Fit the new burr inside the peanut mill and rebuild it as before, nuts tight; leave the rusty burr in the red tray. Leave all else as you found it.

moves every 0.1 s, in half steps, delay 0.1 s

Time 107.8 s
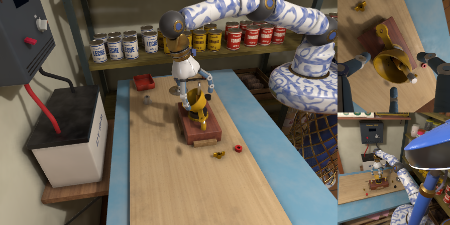C536 R520608424526597502559486421104t500440647i551530646m448530647e576547460

R500510500
R500510500500500500500
R501510502
R501510502
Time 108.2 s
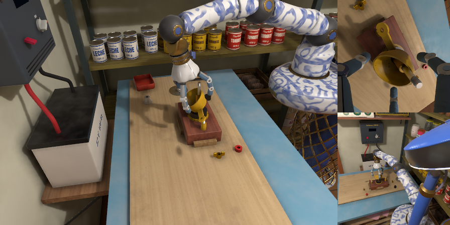C536 R520610424526596503560486421104t500440647i551530646m448530647e576547460

R500512500
R500510500
R500504500
hold
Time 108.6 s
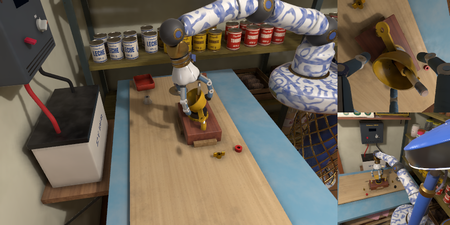C536 R520612425526596503559486421104t500440647i551530646m448530647e575548461

hold
Rt500507500i495497500m504498500
hold
Rm504498500
Rt500502500i495497500m504497500
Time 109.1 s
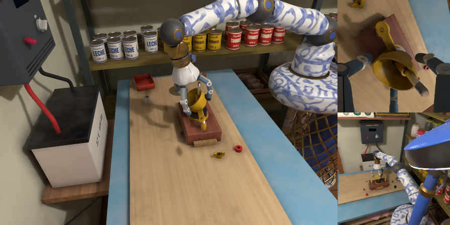C536 R520612424526596503559486421094t500447647i547527646m452528647e575548461

Ri495497500m504497500
Rm504497500
Rt500502500i496497500m504498500
Rt500504500i496497500m504498500
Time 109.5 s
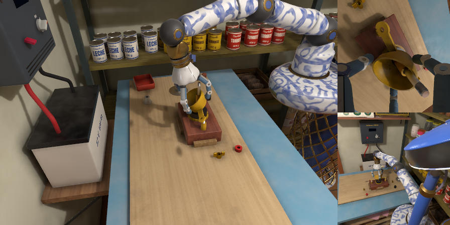C536 R520612424526596503559486421087t500447647i543525646m455526647e575548461

Rt500505500i496497500m504498500
Rt500505500i500500501m504498500
Rt500505500i500501500m501500500
Rt500501500i499500500m501499500
Rt500508499i487492498m511493498
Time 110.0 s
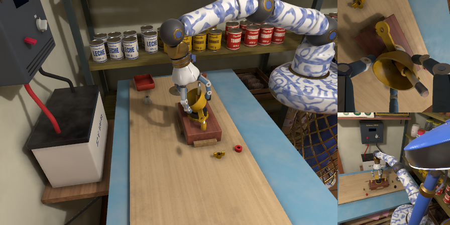C536 R520612425526596503559486421081t500452647i542524647m458525647e575548461

Rt500517497i476486494m523486494
Rt500523494i469482490m530483490
Rt500523495i471483490m530484491
hold
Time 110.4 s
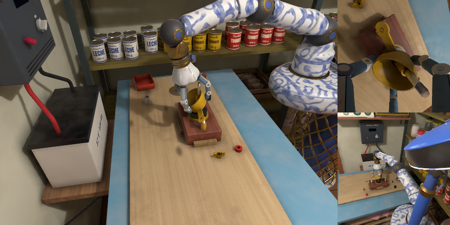C536 R520612424526596503559486421076t500454646i540523646m460523646e575548461

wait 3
R500496500
hold
hold
R501494502
R501490502500500503500
R503488500498500507500
